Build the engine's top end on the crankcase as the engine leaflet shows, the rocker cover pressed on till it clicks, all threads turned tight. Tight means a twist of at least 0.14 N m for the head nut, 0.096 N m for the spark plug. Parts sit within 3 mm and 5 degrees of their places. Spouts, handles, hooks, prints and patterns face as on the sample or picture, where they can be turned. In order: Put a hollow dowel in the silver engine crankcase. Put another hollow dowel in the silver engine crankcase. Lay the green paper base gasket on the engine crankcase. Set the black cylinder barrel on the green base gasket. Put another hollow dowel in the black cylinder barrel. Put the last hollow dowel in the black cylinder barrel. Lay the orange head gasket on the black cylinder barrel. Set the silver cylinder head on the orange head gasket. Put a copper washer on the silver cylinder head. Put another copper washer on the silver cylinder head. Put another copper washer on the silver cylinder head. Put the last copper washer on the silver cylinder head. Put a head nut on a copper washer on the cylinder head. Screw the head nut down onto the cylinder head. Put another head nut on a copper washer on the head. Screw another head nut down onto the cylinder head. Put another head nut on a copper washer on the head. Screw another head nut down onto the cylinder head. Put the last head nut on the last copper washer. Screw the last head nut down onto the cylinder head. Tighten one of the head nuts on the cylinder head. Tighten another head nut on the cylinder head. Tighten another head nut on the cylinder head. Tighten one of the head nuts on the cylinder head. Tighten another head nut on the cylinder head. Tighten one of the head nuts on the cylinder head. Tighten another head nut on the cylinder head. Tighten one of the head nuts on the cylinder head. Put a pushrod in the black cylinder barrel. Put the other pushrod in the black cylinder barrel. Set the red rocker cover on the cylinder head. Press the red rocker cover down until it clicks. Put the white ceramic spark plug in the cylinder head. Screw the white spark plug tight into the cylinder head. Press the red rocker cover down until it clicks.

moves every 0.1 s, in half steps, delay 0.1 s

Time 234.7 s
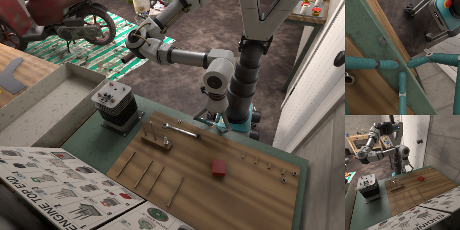C551 R532670364507600500600493502019t500485667i514508668m486508668e460602425

R499500493
R500498496
R500492500t500498502
R499486502
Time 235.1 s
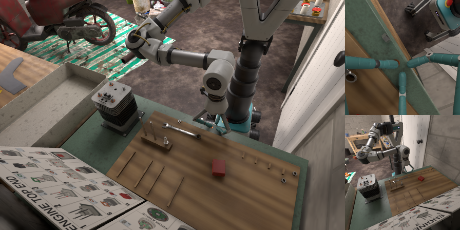C551 R532670362507600500600493502019t500484667i514508668m486508668e460602425

R493484501500500504500t500498501
R486486502500500509500i501501500m498501500
R483492502501500512500t500500499
R483496502501500512500t500500499
